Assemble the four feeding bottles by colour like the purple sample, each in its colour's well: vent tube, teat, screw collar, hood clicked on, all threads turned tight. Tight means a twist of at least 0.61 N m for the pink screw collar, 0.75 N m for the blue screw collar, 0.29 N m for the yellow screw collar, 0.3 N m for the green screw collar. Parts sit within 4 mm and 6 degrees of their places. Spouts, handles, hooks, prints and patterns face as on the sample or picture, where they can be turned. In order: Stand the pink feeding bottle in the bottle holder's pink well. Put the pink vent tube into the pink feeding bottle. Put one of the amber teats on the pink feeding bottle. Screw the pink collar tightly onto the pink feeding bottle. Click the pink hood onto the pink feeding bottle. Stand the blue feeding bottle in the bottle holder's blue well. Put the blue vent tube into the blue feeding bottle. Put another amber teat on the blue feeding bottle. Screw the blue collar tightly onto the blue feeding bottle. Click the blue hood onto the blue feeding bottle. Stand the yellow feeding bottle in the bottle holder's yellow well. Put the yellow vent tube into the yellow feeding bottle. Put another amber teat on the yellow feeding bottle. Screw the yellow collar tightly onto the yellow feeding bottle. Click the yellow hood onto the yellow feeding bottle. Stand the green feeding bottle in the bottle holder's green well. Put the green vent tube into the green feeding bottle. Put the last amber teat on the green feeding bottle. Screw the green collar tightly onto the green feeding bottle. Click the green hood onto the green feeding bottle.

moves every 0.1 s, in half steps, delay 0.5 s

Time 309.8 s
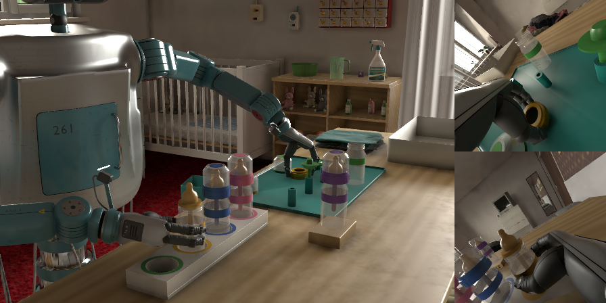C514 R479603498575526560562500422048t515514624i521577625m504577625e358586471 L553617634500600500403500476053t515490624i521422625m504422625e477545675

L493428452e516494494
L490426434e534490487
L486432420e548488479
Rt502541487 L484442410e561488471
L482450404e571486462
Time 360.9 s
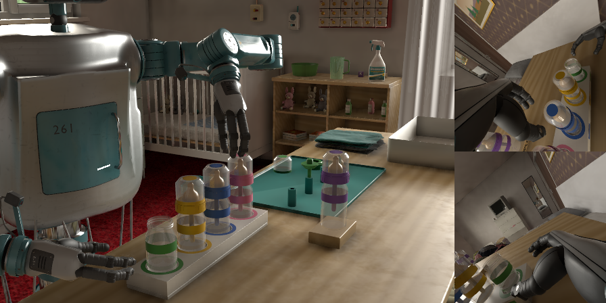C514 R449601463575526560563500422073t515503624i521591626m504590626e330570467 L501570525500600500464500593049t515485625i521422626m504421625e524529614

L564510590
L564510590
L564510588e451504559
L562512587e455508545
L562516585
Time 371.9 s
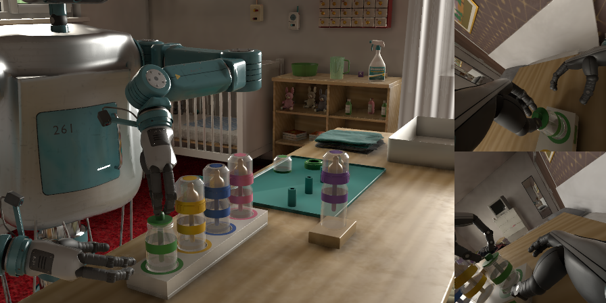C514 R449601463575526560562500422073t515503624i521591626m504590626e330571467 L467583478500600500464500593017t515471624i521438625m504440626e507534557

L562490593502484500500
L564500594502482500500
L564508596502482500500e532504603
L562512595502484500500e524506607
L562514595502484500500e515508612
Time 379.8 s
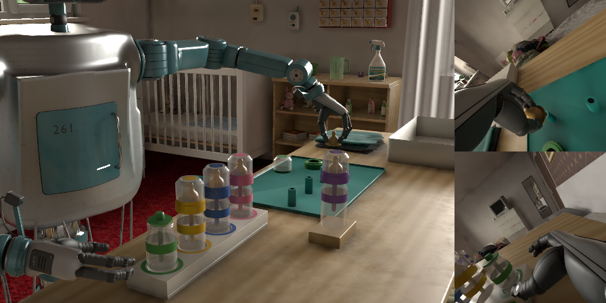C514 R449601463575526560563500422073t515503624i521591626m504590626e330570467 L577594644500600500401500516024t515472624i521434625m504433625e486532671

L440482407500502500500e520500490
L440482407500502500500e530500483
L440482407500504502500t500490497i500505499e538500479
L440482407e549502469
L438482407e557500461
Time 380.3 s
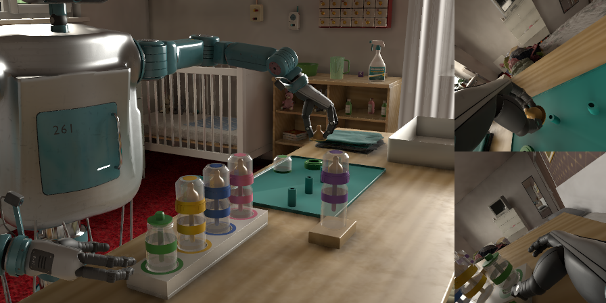C514 R449601463575526560562500422073t515503624i521591626m504590626e330570467 L562585620500600500402500517024t515472624i521434625m504433625e483531673

L438482409500502500500e565502447
L440482409
L440482407500502502500
L440482407500504502500
L440480407
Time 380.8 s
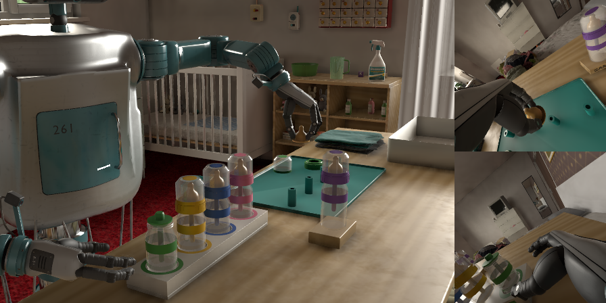C514 R449601463575526560562500422073t515503624i521591626m504590626e330570467 L546580595500600500402500520024t515472624i521433625m504433625e492531668

L438482409
L438482407500502500500e557486375
L440482407e545484371
L440480407500502500500e531482367
L438482407500504502500e515468368
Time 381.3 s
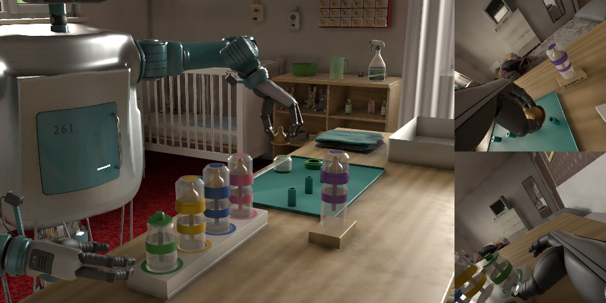C514 R449601463575526560562500422073t515503624i521591626m504590626e330571467 L529575571500600500402500521024t515472624i521433625m504433625e510531649

L438482407e499442374
L438480407e485430380
L438480409498502500500e471426387
L438482409498504500500e456422397
L440480407t500491498i499506499e444426401
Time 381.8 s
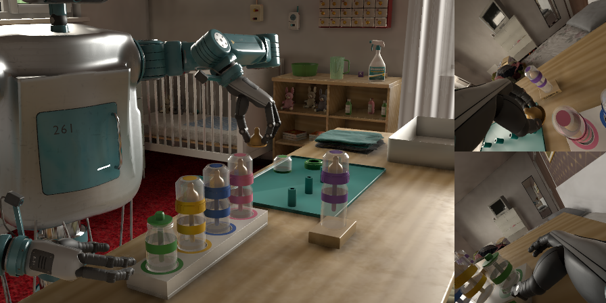C514 R449601463575526560562500422073t515503624i521591626m504590626e330571467 L513570546500600500403500523024t515472624i521433625m504433625e524528616

L440482407500502500500e442446407
L438484409
L438490409500502500500
L438496407498504502500
L440508407
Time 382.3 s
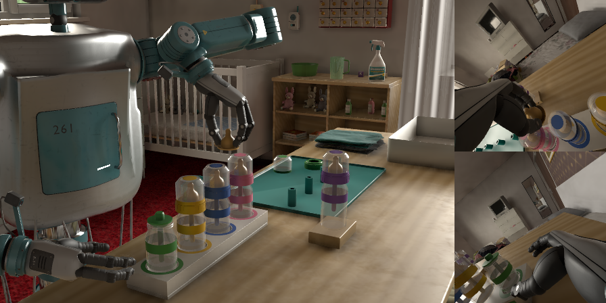C514 R449601463575526560562500422073t515503624i521591626m504590626e330571467 L497565522500600500403500525024t515472624i521433625m504433625e518510584

L442522411498502500500e428518420
Re500498500 L448542421e438540431
L457562437498502500500e457572441
L473572459e479586460
L490568480e494572480
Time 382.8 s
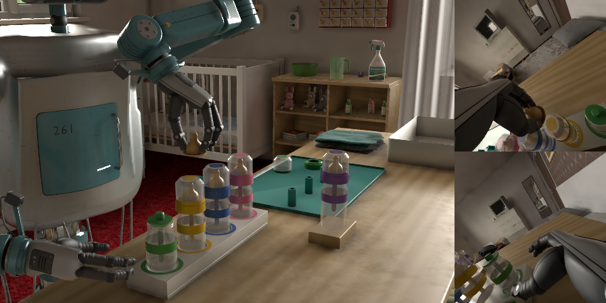C514 R449601463575526560562500422073t515503624i521591626m504590626e330571466 L480562497500600501404500527024t514472624i521433625m504433625e502504559

L498552494e500550490
L500534500e502532496
L500520500e502522498
hold
hold
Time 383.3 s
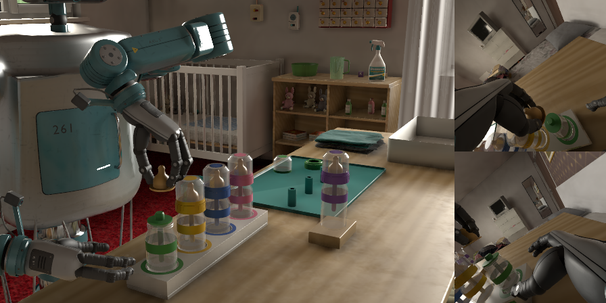C514 R449601463575526560562500422073t515503624i521591626m504590626e330570467 L468574478500600501404500528024t514472624i521433625m504433625e488517543

hold
L500500502
hold
hold
hold
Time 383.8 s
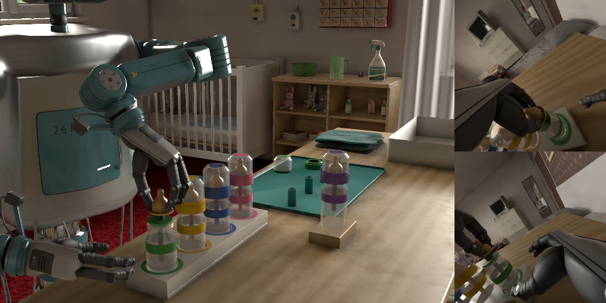C514 R449601463575526560562500422073t515503624i521591626m504590626e330570467 L468582477500600500404500528024t514472624i521433625m504433625e489526541

L498508502
L496516502
L496520502
L498518500e500520498
L500512500
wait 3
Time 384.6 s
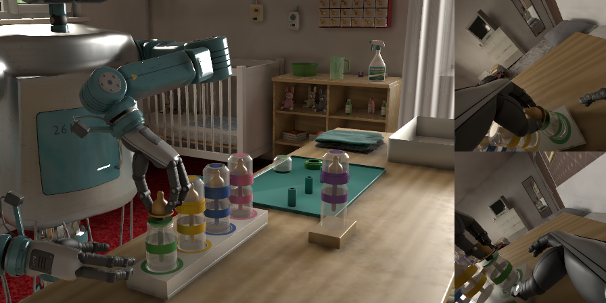C514 R449601463575526560562500422073t515503624i521591626m504590626e330570467 L467584478500600500404500528024t514472624i521433625m504433625e489527541

L500502500t500496499i500503499m500502499
Lt500499500i500501500m500501500
L500504500t500501500i500499500m500499500
L500500500t500501500i500498500m500498500
L500488500t500502500i500497500m500497500
L500470500t500503500i500497500m500497500
L506448506t500508500i500492500m500492500
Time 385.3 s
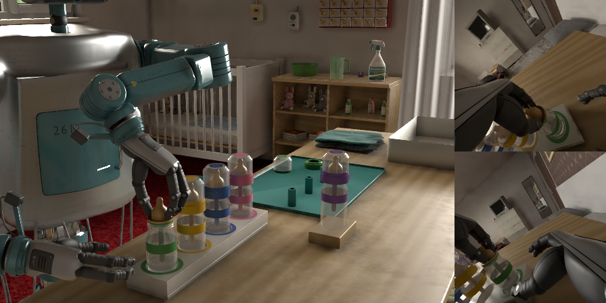C514 R449601463575526560562500422073t515503624i521591626m504590626e330570466 L467586478500600500404500528024t514473624i521434625m504433625e489529541

L514432512t501513500i500487500m500487500
L533426533500498500500t501517500i500483500m500483500e529434531
R502500502 L551432553502496500500t501516500i500485500m500486500e543416551
R516502512 L566450570502492500500i500491500e553430563
R529506523 L572472578500490500500e556444573
R541506531 L576488582500490500500e556460581
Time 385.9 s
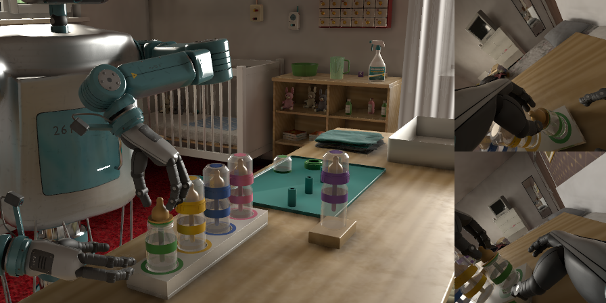C514 R449601463575525560562500422073t515503624i521591626m504590626e330570466 L467581478500600500404500528033t514477624i521429625m504428625e490526542

R545504535 L574494584502490500500e550460585
R545506537 L572506586502488500500e546474585
R543504535 L572508586502488500500
R535506529 L570514588502490500500
R526504521 L568516590502490500500
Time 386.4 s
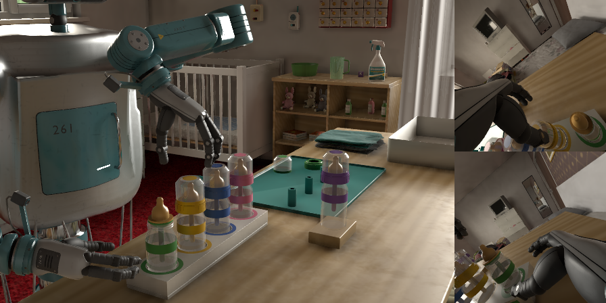C514 R452602466575525561563500422073t515503624i521591626m504590626e333572467 L481566493500600500403500523071t515496624i521410626m504410625e502510556

R520502516 L566516590500488500500
R518502514 L564514590500488500500e526514601
R512502508 L564514592500490500500e518518604
L562516591502490498500e514526606
R500500500 L560516593502488498500e506532606
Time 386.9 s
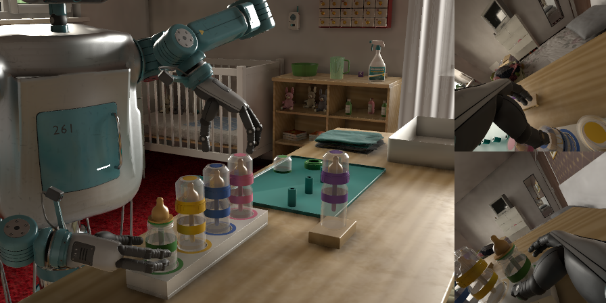C514 R463603474575525561563500422073t515503624i521591626m504590626e342577466 L501567516500600500401500514072t515497624i521410626m504410625e515505579

L560516593502488500500e496532608
L558514595500488500500
L556514597500490500500
L554516597502490500500
L552516599502488500500
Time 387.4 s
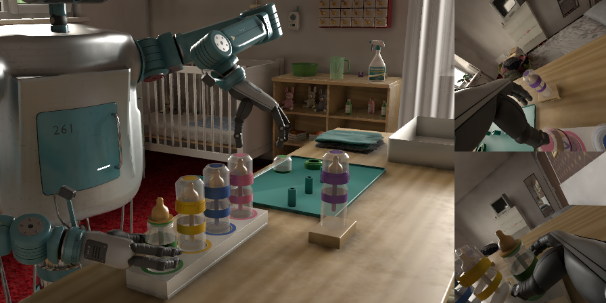C514 R467604477575526560563500422073t515503624i521591626m504590626e345579467 L518571540500600500400500504072t515497624i521410626m504410625e522511607

L550516599500488498500
L550516601500488498500
L548516601500490500500
L546514601502490500500
L544516603502488500500
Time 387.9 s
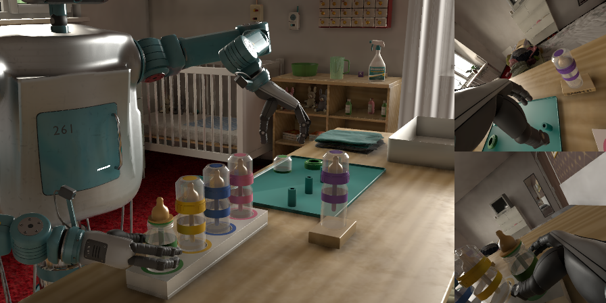C514 R467603477575526560563500422073t515503624i521591626m504590626e345579467 L533575565499600500400499494072t515497624i521410626m504410625e517523637

L542516603500488498500e437542547
L540516603500488498500e437540543
L538516603500490500500e443532533
L538518605502490500500e447524529
L536520605502490498500e451522523
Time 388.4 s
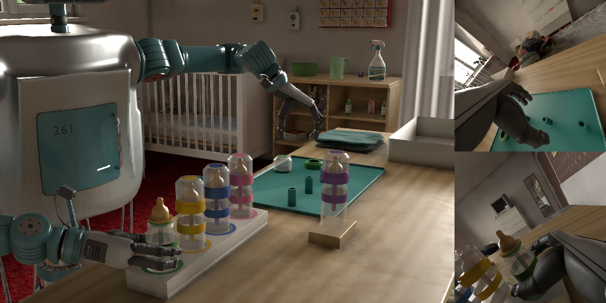C514 R467603477575526561563500422073t515503624i521591626m504590626e345579467 L546579592499600500401499484072t515497624i521410626m504410625e502537659

L534524605500488498500e458520517
L532530603500488500500e466514513
L528540601500490500500e468514511
L526550595500492498500e474514507
L522560583e480510506
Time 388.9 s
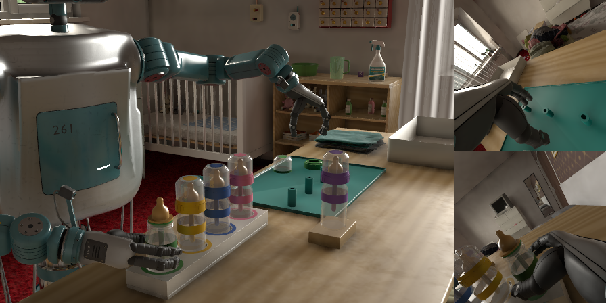C514 R467604477575526561563500422073t515503624i521591626m504590626e345579467 L556584620499600500403499474072t515497624i521410626m504410625e486547670

L516568568502496500500e488510502
L509566544e494514498
L505554524
L502538510500500498500
L500526504
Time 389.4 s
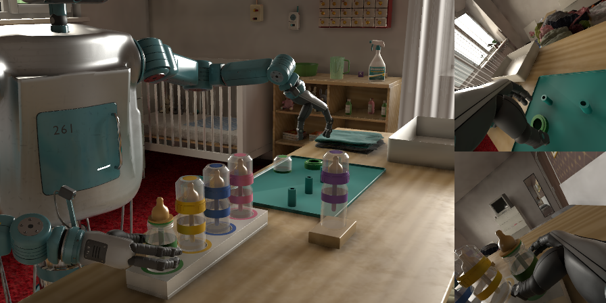C514 R467604477575526560562500422073t515503624i521591626m504590626e345579467 L565593647500600500406500465072t515497624i521410626m504410625e477551673

L500514500
hold
hold
hold
L500500500
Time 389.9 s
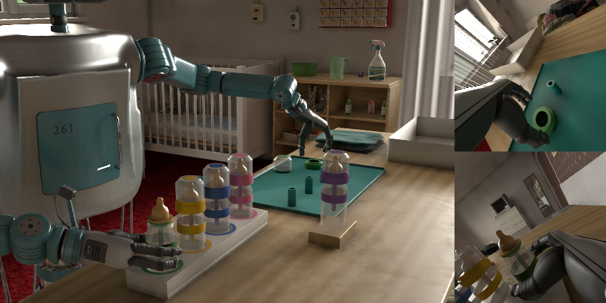C514 R467604477575526560562500422073t515503624i521591626m504590626e345579467 L567608658500600500407500464072t515497624i521410626m504410625e475554673

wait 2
Rt500505500i500496500m500495500 L500512500
L500522500
Rm500495500 L502526500
Rt500504500i500496500m500495500 L502524498
Rt500504500i500496500m500495500 L500522500
Rt500504500i500496500m500495500 L500518500
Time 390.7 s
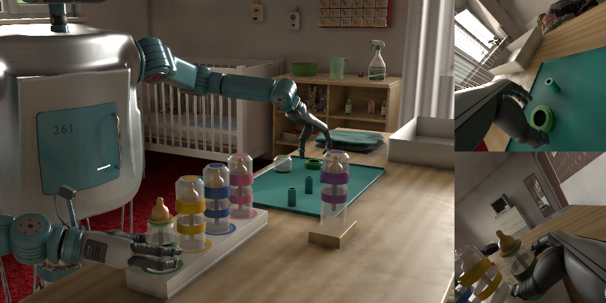C514 R467604477575526560562500422073t515503624i521591626m504590626e345579467 L567610658500600500407500464072t515497624i521410626m504410625e475554673

Rt500504500i500496500m500494500
Rt500504500i500495500m500494500
Rt500499500m500494500
Rt500499500i500495500m500500499
Ri500495500
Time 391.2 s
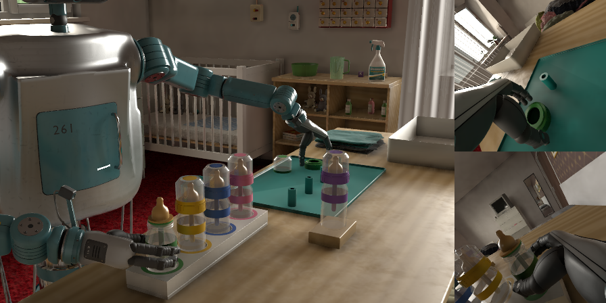C514 R467604477575526560562500422060t515509624i521585626m504583626e345579467 L567616658500600500407500464072t515497624i521410626m504410625e476555672

Ri500494500
Rt500508500m500497500
Rt501524497i500487497m500492499
Rt503539491i500478494m500487497 Lt500497500i500502500m500503500
Rt503541489i499474492m500486496 Lt500495500i500504500m500505500
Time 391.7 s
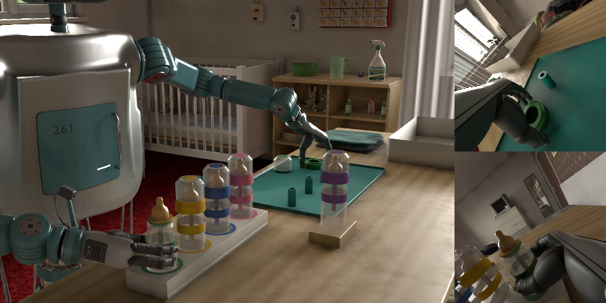C514 R467603477575526560562500422054t515510624i521579626m504578626e345579467 L568617657500600500407500464072t515497624i521410626m504410625e476555672

Rt503542488i499473492m501484496 Lt500495500m500505500
Lt500495500i500504500m500505500
Lt500496500i500504500m500505500
Lt500496500i500504500m500505500
Lt500496500i500504500m500505500
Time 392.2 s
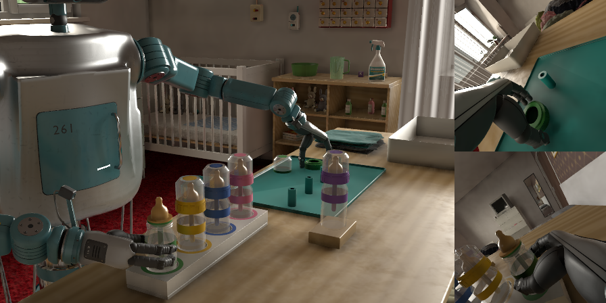C514 R467604477575526560563500422049t515512624i521576625m504577625e345579467 L567617658500600500407500464071t515497624i521410626m504410625e476555672

Lt500496500i500505500m500505500
Lt500501500i500505500m500499500
Lt499500500i500500499m501500500
Lt500489499i500505499m500503499
Lt501476497i500512499m500508499
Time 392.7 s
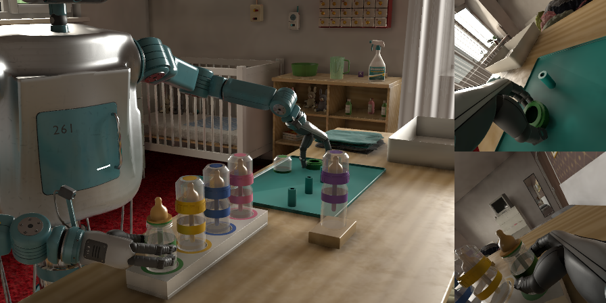C514 R467604477575526560562500422048t515513625i521575625m504576625e345578467 L567617658500600500407500464057t515490624i521417626m504418625e476555672

L500498500t502469494i499518497m500511498
L500488500
L498474498t502470493i499520496m500512497
L494454492e494496504
L490436482e492492506
L481424462e492492506
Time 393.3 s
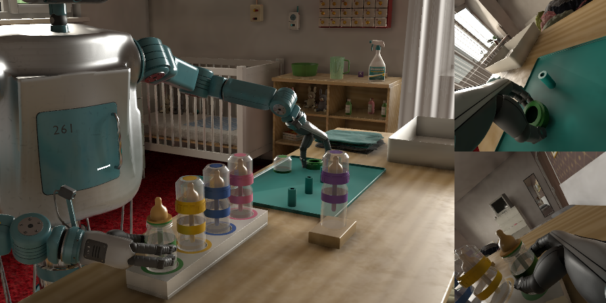C514 R467604477575526560562500422048t515513625i521575625m504576625e345578467 L567617658500600500407500464052t515487624i521420625m504420625e476555672

L469422443
L462430429
L456442419500502502500
L452452413e512494498
L450460409500502500500e522494493
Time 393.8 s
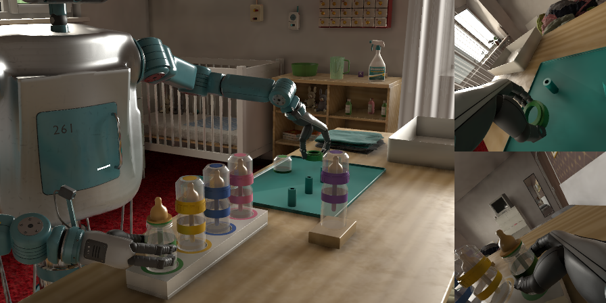C514 R467604477575526560562500422048t515513625i521575625m504576625e345578467 L566608656500600500407500464051t515486624i521420625m503421625e475554673

L450468407498502500500e530492489
L450472405e540486487
L448476405500502502500e552484479
L448478405500504502500e561480471
L448480405
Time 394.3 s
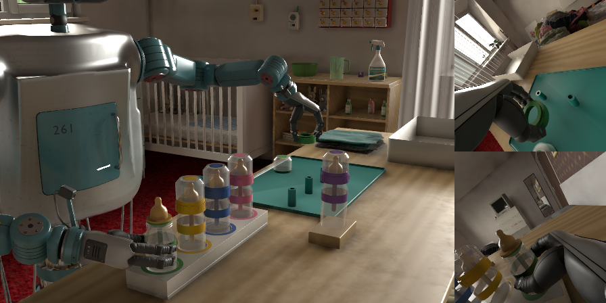C514 R467604477575526560562500422048t515513625i521575625m504576625e345578467 L556591637500600501406500465051t515486624i521420625m503421625e475551674

L448480405
L448480403500502502500
L450478403500504502500
L452478403
L450478405
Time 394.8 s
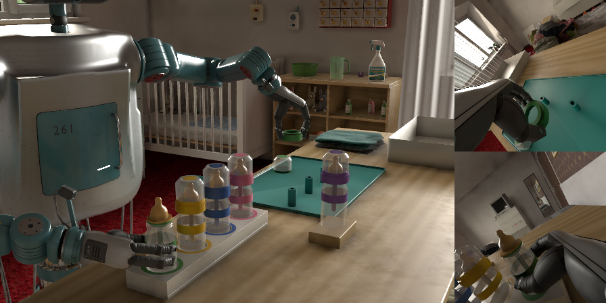C514 R467604477575526560562500422048t515513625i521575625m504576625e345578467 L542583612500600500406500467051t515486624i521420625m503421625e487547669

L446480405500502500500e565422385
L444480407e551422375
L446478407498502500500e535430373
L448478405498502502500e517428370
L448480405e501428370
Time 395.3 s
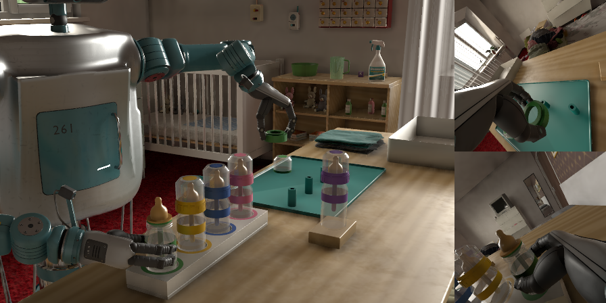C514 R467604477575526560562500422048t515513625i521575625m504576625e345578467 L529578587500600500405500469051t515486624i521420625m503421625e509532652

L448478405500504502500e483424376
L446478405e473434383
L448478405e459438387
Rt504541488 L448478405500502500500e454454393
L448478405e454472401
